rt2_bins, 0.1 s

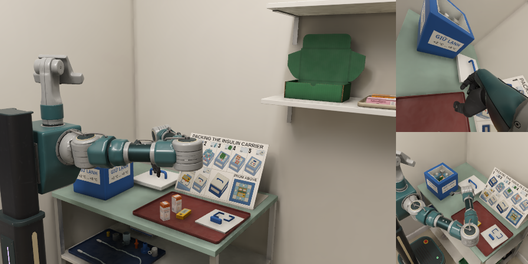R 445 -149 155, 9 -6 -99, 58 82 0, 20, tips 15 22 124, 15 72 125, 7 44 74, -10 40 66, -22 39 59. Base. Camera -716 -1089 677, 83 52 -22, 54 -84 2

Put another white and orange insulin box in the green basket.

0 127 112 122 128 127 141 202 128 128 128 128 128 128 128 128 128 128 128 128 128 128 128 128 128 128
